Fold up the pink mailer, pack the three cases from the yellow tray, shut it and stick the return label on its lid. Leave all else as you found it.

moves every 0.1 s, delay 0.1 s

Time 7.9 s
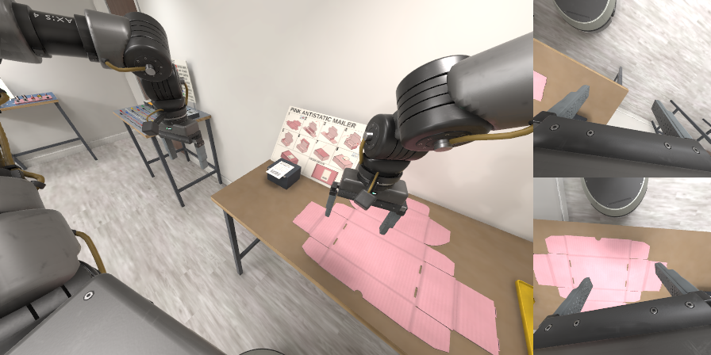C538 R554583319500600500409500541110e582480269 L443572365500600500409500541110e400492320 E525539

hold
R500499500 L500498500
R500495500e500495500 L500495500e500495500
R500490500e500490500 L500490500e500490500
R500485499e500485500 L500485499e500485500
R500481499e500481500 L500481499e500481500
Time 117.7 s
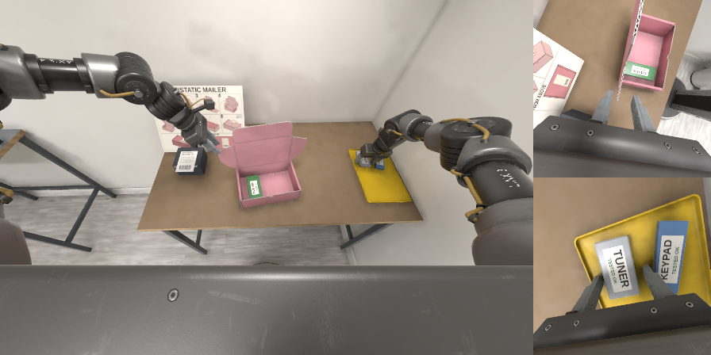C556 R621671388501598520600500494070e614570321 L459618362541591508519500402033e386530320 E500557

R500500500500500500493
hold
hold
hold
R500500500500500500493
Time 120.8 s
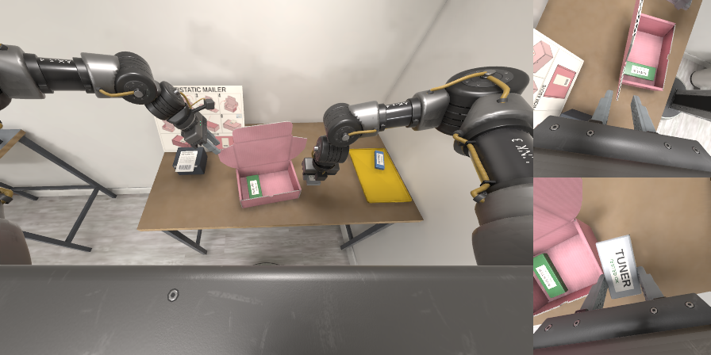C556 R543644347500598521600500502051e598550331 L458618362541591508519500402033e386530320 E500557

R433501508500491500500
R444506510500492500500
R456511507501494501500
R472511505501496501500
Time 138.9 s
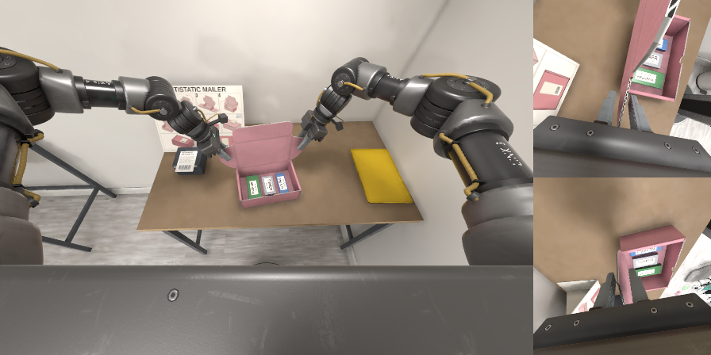C556 R534633378459591493519501402024e595555332 L466632365541591510520502402024e393539325 E500557

hold
R500500500500500500497 L500500500500500500497
hold
R500500500500500500497 L500500500500500500497
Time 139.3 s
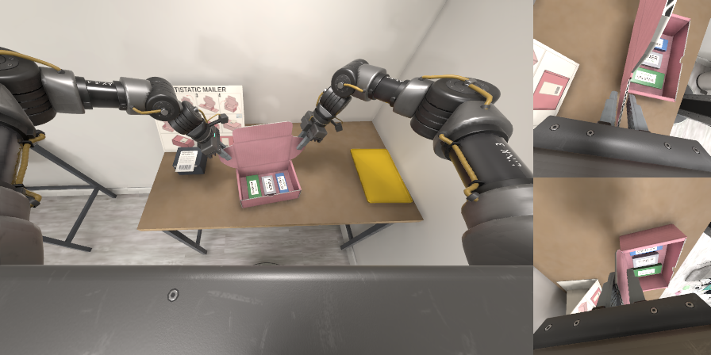C556 R533632378458591494519502402018e595555332 L466632365541591510520502402018e393539325 E500557

hold
R501499499500500500497 L500500499500500500497
R501500500e500497499
R500500500500500500497e500497500 L500500500500500500497
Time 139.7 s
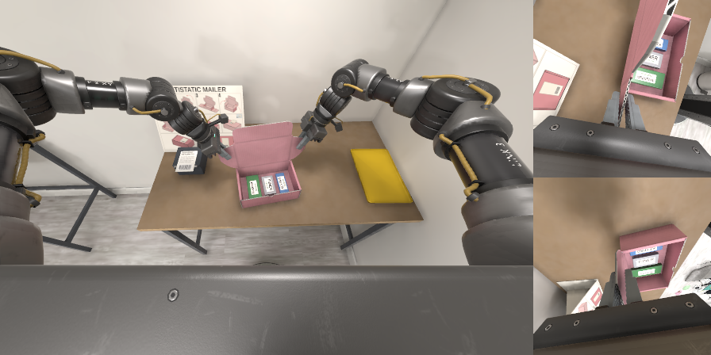C556 R533632378458591494519502402012e595555332 L466632365541591510520502402012e393540325 E500557

Re500497500
R499500500500500500497 L500500500500500500497
hold
R500500500500500500497
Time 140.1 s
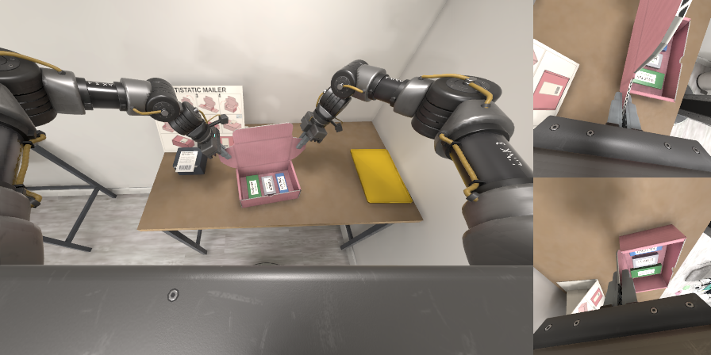C556 R533633378458591494519502402003e595554332 L466633365541591510520502402003e393540325 E500557

hold
L500500500500500500497
R500500499500502500506 L500500499500498500500
R500500497500514500500 L502500497500486500500
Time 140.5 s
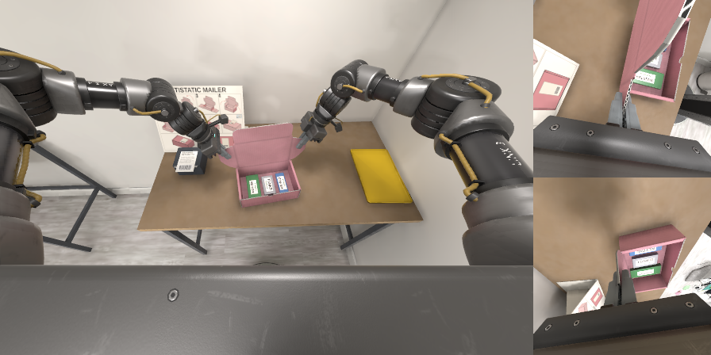C556 R533633378458591494519502402002e595554332 L466633365541591510520502402002e393540325 E500557

R500500494500527500500 L503500494500473500506
R500500491500534501500 L505500492500465500500
R499500491500536501500 L506500492500464500500e506500503
R497500492500536501500 L506500493500464499500e515499508
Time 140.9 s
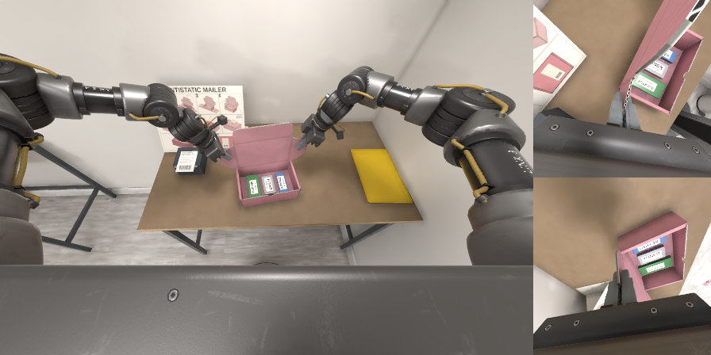C556 R534633376458591507488502401003e604559328 L466633363537590522549502413002e391541324 E500557

R496500492500536501500 L506500494500464499500
R495500493500536501500 L507501495500464499500
R494500494500536501500 L508500497500464500506
R494500494500536501500e486502506 L509500497499463500500
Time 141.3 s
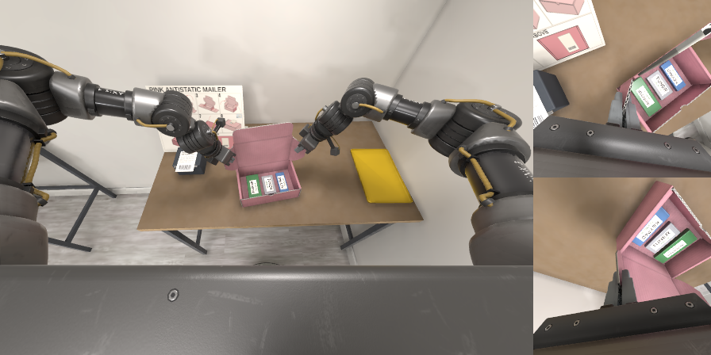C556 R532632373466590527441502419003e609564325 L469632361523590538584501447003e398541328 E500557

R493500495500535501506 L509500498500464500500
R492500496500535501500e469491514 L509500498500464500500
R492500496500531500500e468481516 L508500499500468499500
R498500499500508500500e490478507 L502500500500491500500
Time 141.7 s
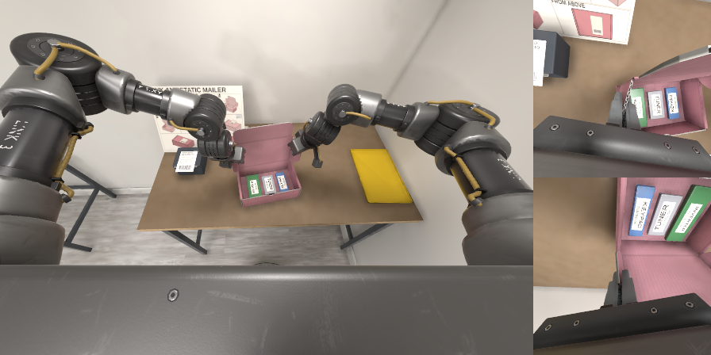C556 R529633371481590540409500458003e601564329 L472633360502590544600500495003e418539334 E500557

R503500501500482499510 L496500500500517501510
R507500503500468499505 L493500501500532501505e455499490
R507500504500464499500 L492500502500536500513
R506500505500464500500 L492499503500536500500
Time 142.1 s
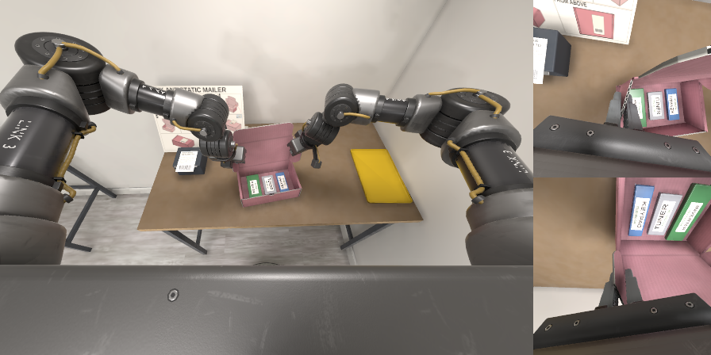C556 R530633371478590538414501448013e603559329 L471633360506590543599501484013e414539333 E500557

R506500505500467500516 L492500502500533500523
R504499504500478500500 L495499502500522500500
Re501496500
hold
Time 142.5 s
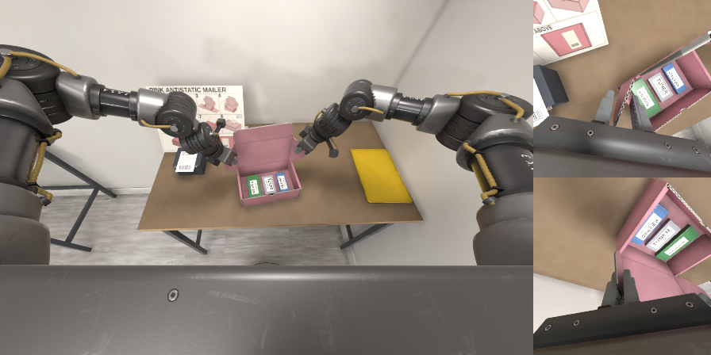C556 R533633373465590525444501417015e609558326 L469633361523590537583502445028e398541328 E500557

hold
hold
R500498499500500500505 L499499499500500500505
R504488497500499500500 L496489495500501500500
